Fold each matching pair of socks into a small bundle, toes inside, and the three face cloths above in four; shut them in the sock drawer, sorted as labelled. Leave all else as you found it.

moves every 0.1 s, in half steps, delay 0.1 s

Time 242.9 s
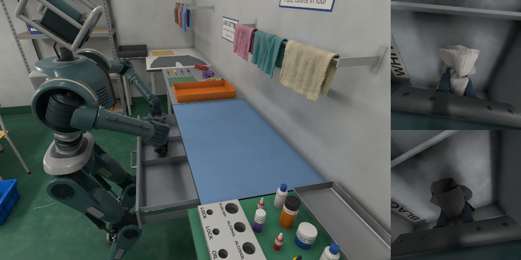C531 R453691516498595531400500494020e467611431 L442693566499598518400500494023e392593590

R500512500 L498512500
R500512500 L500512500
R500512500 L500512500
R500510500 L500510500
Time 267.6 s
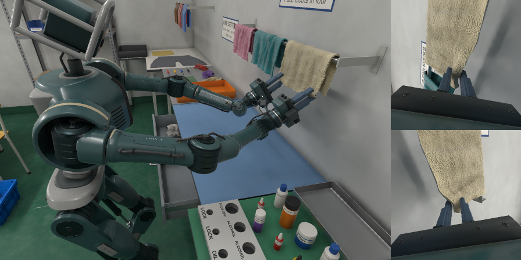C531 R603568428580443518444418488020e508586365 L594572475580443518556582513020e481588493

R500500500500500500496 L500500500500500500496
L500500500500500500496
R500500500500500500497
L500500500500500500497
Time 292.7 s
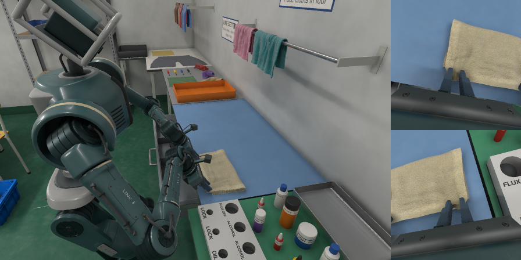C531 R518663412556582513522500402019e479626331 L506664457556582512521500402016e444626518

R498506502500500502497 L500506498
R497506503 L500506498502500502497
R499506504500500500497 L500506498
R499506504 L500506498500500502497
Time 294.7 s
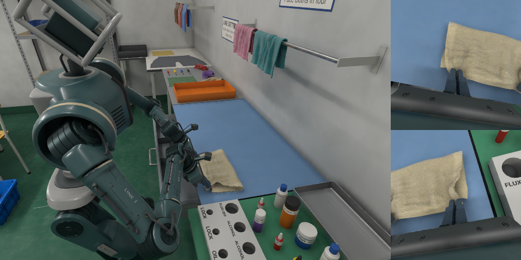C531 R518661413556582512522500402004e480627333 L507662455556582513521500402005e445626516

R516450503 L518450504498500502500
R521450507 L523448505
R529448508 L531448507
R537450508 L537450508e531472498
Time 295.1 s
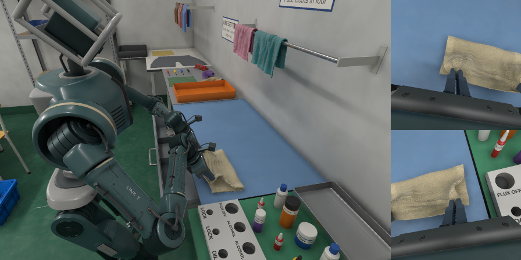C531 R521651414556582512522500402004e484624335 L511652457555583512521500402005e449623517

R543452509 L543452509
R549456510e531472517 L548456512
R552464513 L550464513
R554474514 L552472513
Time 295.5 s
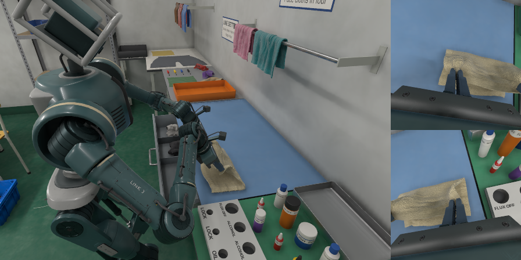C531 R530641416556582512522499402004e490619338 L520642459555583512522500402005e455618516

R554482514 L555480512
R554486514 L557486512
R552490513 L552490513
R547492512 L547492512
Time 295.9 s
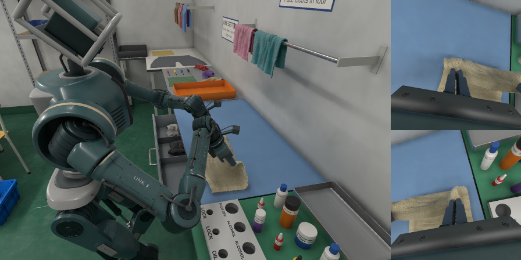C531 R542637419556582512521500402004e494616343 L532638461555583512522500402005e460614514

R539496508 L539496510
R529498506 L529498506
R516500503 L516500503
hold
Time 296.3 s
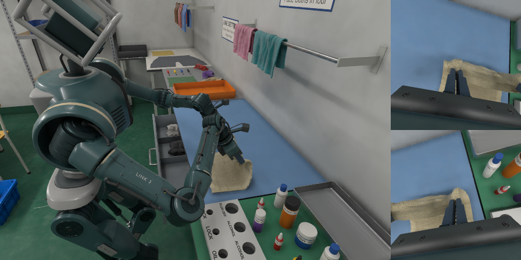C531 R549636421556582512521500402004e496614346 L539638463555583512522500402005e462612512

hold
R500500500
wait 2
R488502497 L490502498
R477504493 L478504495
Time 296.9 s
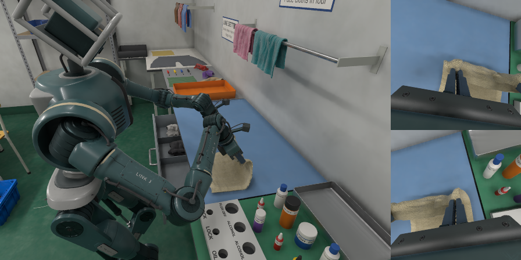C531 R549636421556582512521500402004e496614346 L539638463555583512522500402005e462612512

R465508491 L465508492e487506512
R457512489502500500500 L457512491e483508515
R452518488 L453518492
R452522488 L451524490
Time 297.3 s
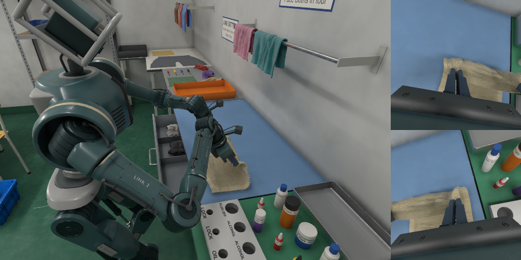C531 R542638419556582513522500402004e494616343 L532639462556582512522500402005e460613514

R453526488e484512478 L453528490502502498500
R457528489 L457528491
R461532490 L461532492500500500500
R463536490 L465536491
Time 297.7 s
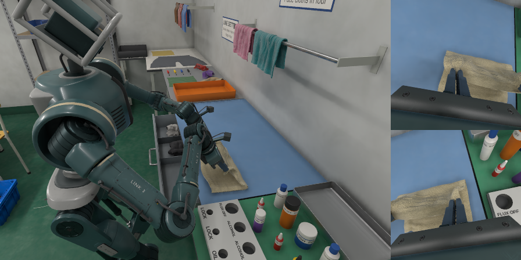C531 R532643416556582513522501402004e490619339 L522645460556582512521500402005e455617516

R467542493 L469542493
R469546493 L471546494
R473548494 L473548494
R478544495 L478544495e483512503
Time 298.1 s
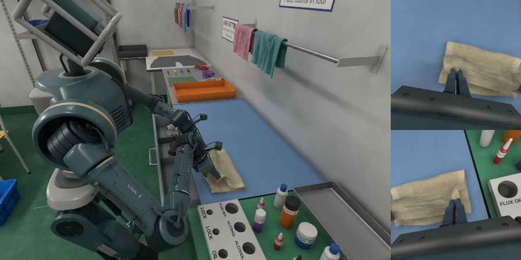C531 R525654415556582513521500402004e484624335 L515655458556582512521500402005e449623517

R484538497 L484538497
R491528496 L490530498
R494516499 L494516499
hold
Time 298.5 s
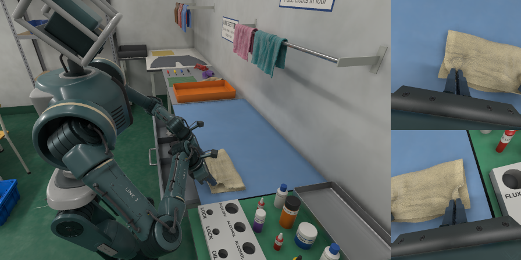C531 R523660414556582513522501402004e482626334 L513661457556582512521500402005e447624517

L500502500
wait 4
R502498498
hold
hold
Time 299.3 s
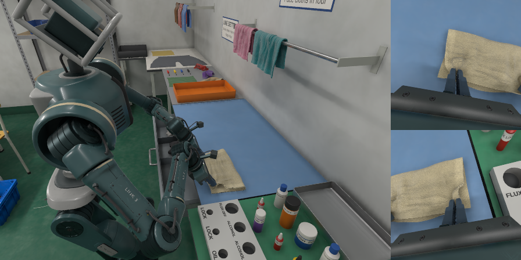C531 R523660414556582513522500402004e482626334 L513661458556582512521500402005e447625517

hold
R501502496500500500532 L499500504500500500531
R502502492 L498500508
R502502490 L498502510
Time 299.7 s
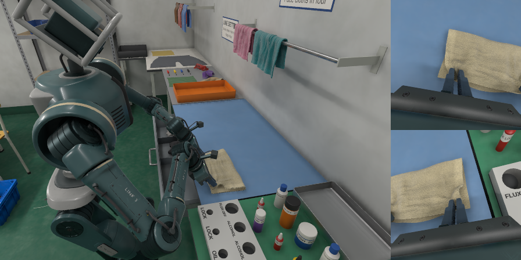C531 R523660413556582513522500402010e481626333 L512661458556582512521500402014e447625517

R502502492 L498500508
R500502492 L498500508500500498500
R500502492 L498500508
hold
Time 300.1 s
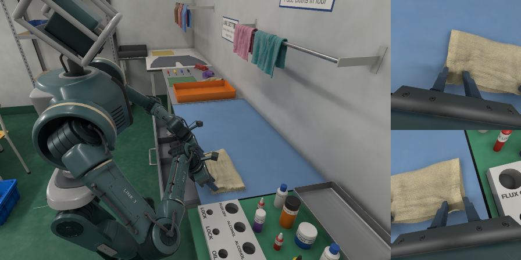C531 R523660412556582513522500402036e481626332 L512662460556582512521500402036e445624519

R500500498
hold
hold
R498486498 L498486502
R497472497498500498500 L496472501
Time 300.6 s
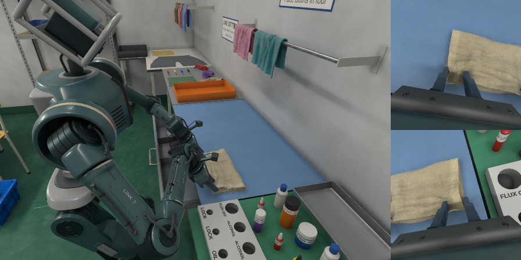C531 R523660411556582513522500402036e481625331 L512662460556582512521500402036e445624519

R494460499e514486501 L494460501500498500500
R494458499498500500500 L494456499502500502500
R498456498492496498500 L496456499507504504500
R502456500486490497500 L502456502514508503500
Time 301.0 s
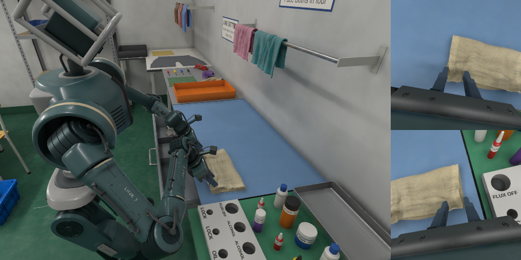C531 R522652411556582512522499402036e483623331 L511653460556582513521501402036e447622519

R507454504478486495500 L505456503520512504500
R511454506475484495500 L509454504523516505500e542466493
R517454508473482492500 L515452505527518506500
R520452510471480492500 L521452508531520507500
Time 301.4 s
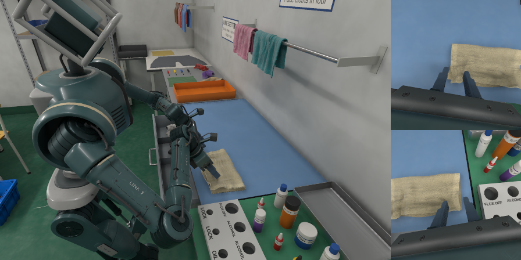C531 R523642411559581505531483407036e489619336 L512644461555581520511516402036e453618518

R526454512469480493500 L525454507531520507500
R528458512469480493500 L527458508531520507500
R528460512471480492500 L527460508531520507500
R526462512471480492500 L527462510530520504500
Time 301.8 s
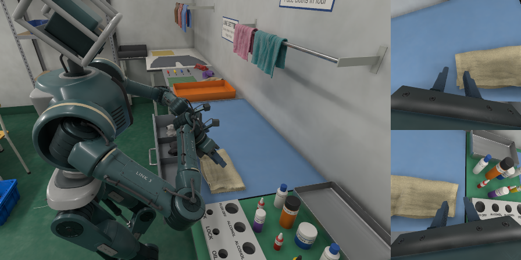C531 R529633414563578496543461418036e496612343 L517634463555578530496538408036e462609516

R526464512472482488500 L525464509531520500500
R524464511475482484500e521462517 L523466509529520496500
R523464509478480479500e516464510 L523464507529518490500
R523466509481480475500e513466505 L523466507528518485500
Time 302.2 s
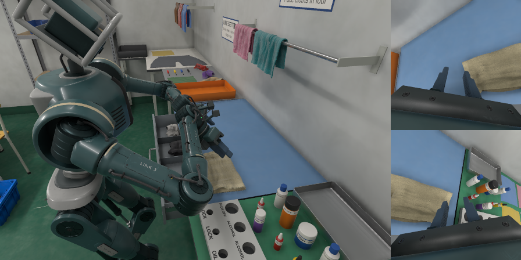C531 R534625416571570491548442434036e501605348 L522627464560570538484557420036e467602514

R523468509481482475500 L523468507528518485500
R522466511481482473500 L523468509528518485500
R522468511481480473500 L523468509528520483500
R523470509481480473500 L521468508528520483500
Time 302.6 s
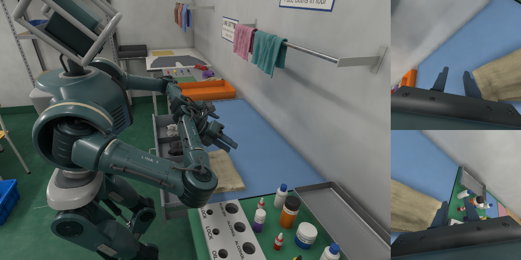C531 R539619418584554492543425450036e504598349 L527620466572555542481574435036e469596515

R523470509481482473500 L521468508528518483500
R522470511481482473500 L523470507528518485500
R522472511481480475500 L523472507528518485500
R523474509481480475500 L523474509528518483500e494472517
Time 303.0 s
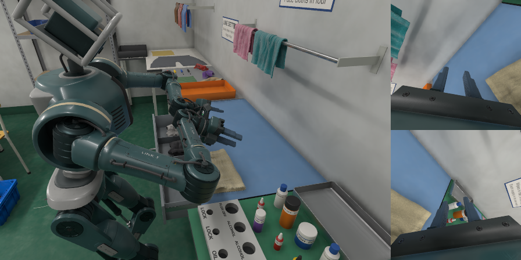C531 R543612420593536498534412466036e505593348 L532614468583538541483587455036e469590518

R523474509481480473500 L523474509528520483500e492472517
R523476509481482473500 L523476509528520485500e490474520
R520480510483482476500 L523480507528518485500e490480518
R521482508484484478500 L521480508525516487500e491482512
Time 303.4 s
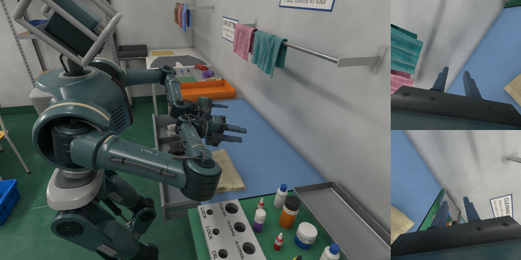C531 R548607422598519507520403483036e506588345 L537608470592520534488596475036e467585522

R519484508486486481500 L519484506521514488500e491486512
R517486508487488483500 L517486506519512490500e491488512
R513490507489488485500 L515490505516510491500e491492512
R511492504491490486500 L511492504516510491500e491490512
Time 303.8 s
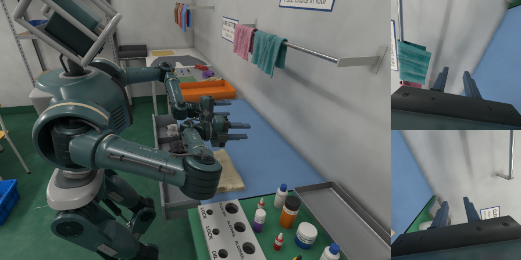C531 R552604424599507516508400495036e506585343 L541605471596507527495600491036e465582525

R509494504492492488500 L509494504512508492500
R507494504494492491500 L507494504509506494500
L506496501505504497500
R502498500 L502498500
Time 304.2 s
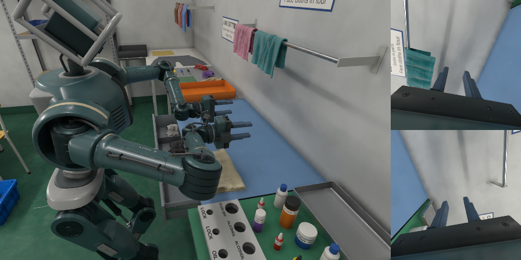C531 R553603425598500521500400500036e506583341 L542604472597500522500600500036e464580526

hold
hold
hold
B500503500
B500507500
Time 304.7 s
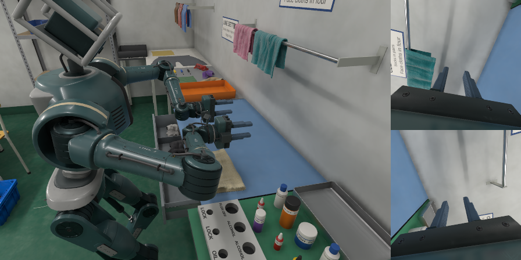C531 R553602425598500522500400500036e506583341 L543604472598500522500600500036e464580527

R500500500498500500500 B500512500
B500516500
R500500500 B499520500
B499524500
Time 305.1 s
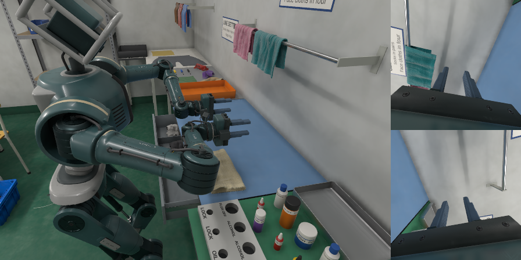C531 R552603430598500522500400501036e505583345 L541604477598500522500600500036e463580531

B499528500
B500532500
B500534500
B500536500
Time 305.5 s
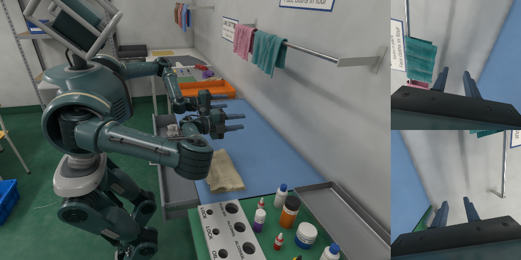C531 R550602441598500522500400501036e502583356 L539604489598500522500600500036e460580542

B499537500
B499539500
B499539500
B500539500
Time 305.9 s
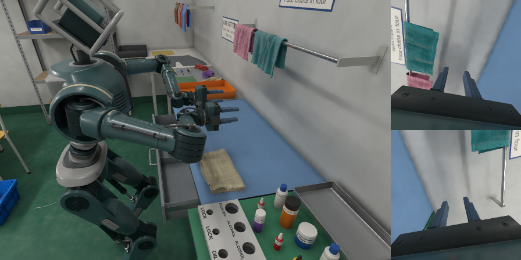C531 R546602457598500522500400501036e499583371 L535604504598500522500600500036e457580557

B500538500
B500537500
B499534500
B499532500
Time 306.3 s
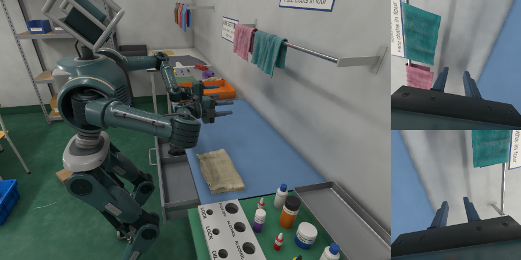C531 R542603474598500522500400501036e494583390 L531604521598500522500600500036e452580576

B499529500
B500526500
B500521500
B500517500
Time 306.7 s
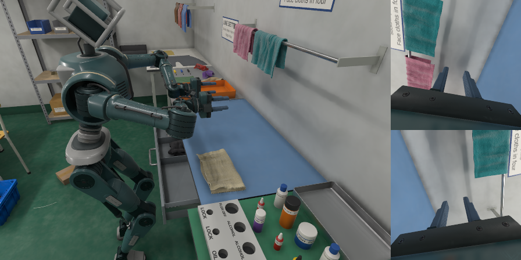C531 R540602484598500522500400501036e492583399 L529604531598500522500600500036e450580585

B500513500
B500508500
hold
hold
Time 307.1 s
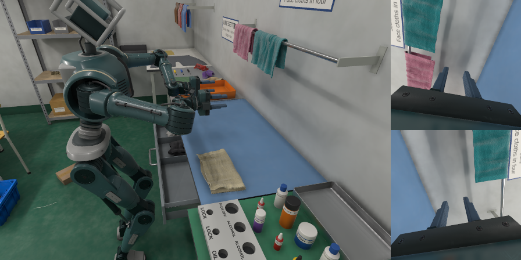C531 R539602489598500522500400501036e491583405 L528604536598500522500600500036e449580590

hold
hold
hold
E500494
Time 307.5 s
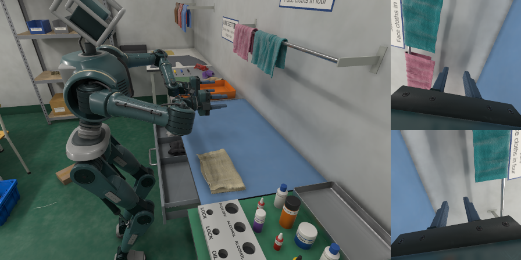C531 R539603488598500522500400501036e491583405 L528604535598500522500600500036e449580590

E500479
E500466
E500467
hold
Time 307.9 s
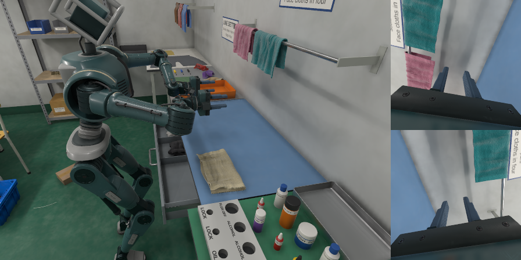C531 R539603488598500522500400501036e491583405 L528604535598500522500600500036e449580590

hold
hold
hold
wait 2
R502498500500500500524 L502498500500500500524
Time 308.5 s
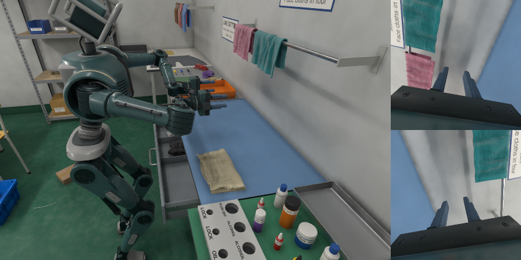C531 R539602488598500522500400501036e491583405 L528604535598500522500600500036e449580590

R514494503501500494500 L514492503501500494500
R529486508503500488500 L531484509503500488500
R547478512504500482500 L548476512504500482500
R560470517505500477500 L562466515505500477500
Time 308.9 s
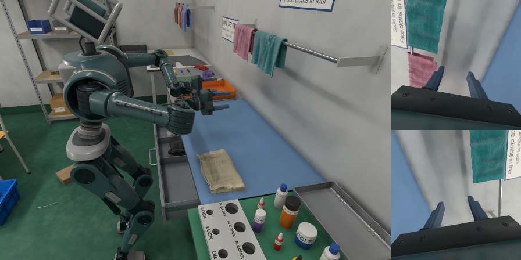C531 R543601489598494521494400500060e491583405 L532602537597495522505600501059e450580590

R568466517506500473500e506498528 L570462517506500473500e519496479
R572466517508498473500e507500534 L574460518506500473500
R574464518508498471500e507498536 L576458518506500471500
R573464520506500471500 L576458518506500471500
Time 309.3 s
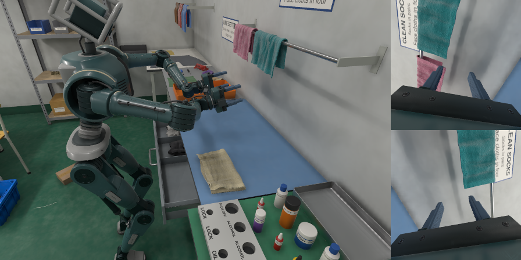C531 R557593493594475521475403495060e492583411 L547594540595475521524597505060e453580586

R573464520506500471500 L574460518508500471500
R572464519506500473500 L574460518508500473500
R570466519505498475500 L572462517506502473500
R566468518505498475500 L568464517505502475500e531508439
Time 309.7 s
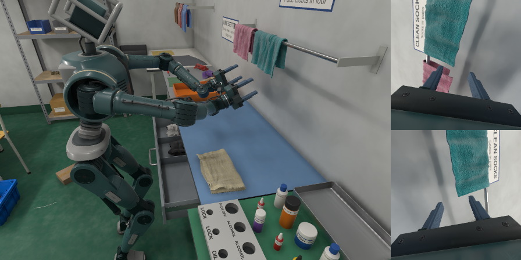C531 R573586497587455519456411491060e493585422 L563585544587455519544589510060e459582577

R552474513505500478500 L554472514504500480500
R537482510505500485500 L539478508503500484500
R519490506 L520490504
R508496502500500498500
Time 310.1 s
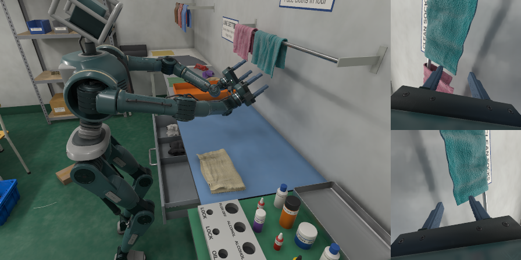C531 R583581499580443518444418487060e492588435 L573579546580443517556582512060e464584566

R500500500 L500500502
hold
hold
hold
hold
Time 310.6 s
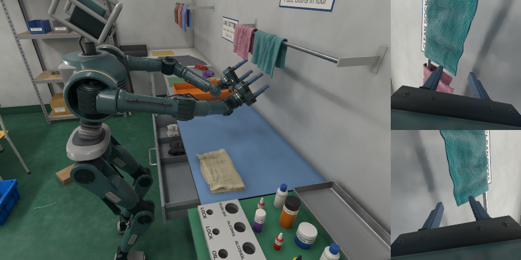C531 R583581499580442518444418488060e492588437 L573579546580443517556582512060e465584565

R500500498
hold
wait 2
R507494504 L508494502
R515486505 L516488503
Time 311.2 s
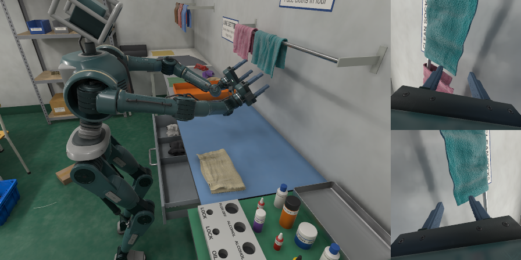C531 R583581499580443518444418488060e492588437 L573579546580443517556582512060e465584565

R521478507 L520482504
R521474507 L520476504498498500500
R517470506 L516470501
R516468503 L512470503
